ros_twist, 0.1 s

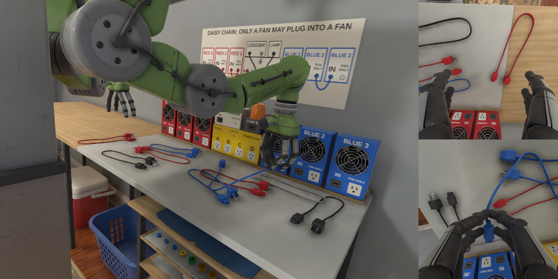R 441 -262 115, 0 1 -100, 22 98 1, 0, tips 19 -4 147, 18 5 147, -18 16 146, -18 -15 146. L 365 455 155, 9 0 -100, 0 100 0, 126, tips 18 74 147, 18 -74 147, -18 -74 147, -18 74 147. Base. Camera -193 -529 344, 75 62 -26, 65 -75 9

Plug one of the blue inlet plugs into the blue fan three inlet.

right_twist: {linear: {x: 0.078, y: -0.226, z: -0.040}, angular: {x: 0.01, y: -0.01, z: 0.28}}
right_gripper: {position: 0.001}
right_thumb: {thumb_x: 0.000, thumb_y: 0.000, thumb_z: 0.000}
right_index: {index_x: 0.000, index_y: 0.000, index_z: 0.000}
right_middle: {middle_x: 0.000, middle_y: 0.000, middle_z: 0.000}
right_ring: {ring_x: 0.000, ring_y: 0.000, ring_z: 0.000}
left_twist: {linear: {x: 0.000, y: 0.000, z: 0.000}, angular: {x: 0.00, y: 0.00, z: 0.00}}
left_gripper: {position: 0.126}
left_thumb: {thumb_x: 0.000, thumb_y: 0.000, thumb_z: 0.000}
left_index: {index_x: 0.000, index_y: 0.000, index_z: 0.000}
left_middle: {middle_x: 0.000, middle_y: 0.000, middle_z: 0.000}
left_ring: {ring_x: 0.000, ring_y: 0.000, ring_z: 0.000}
cmd_vel: {linear: {x: 0.000, y: 0.000}, angular: {z: 0.00}}
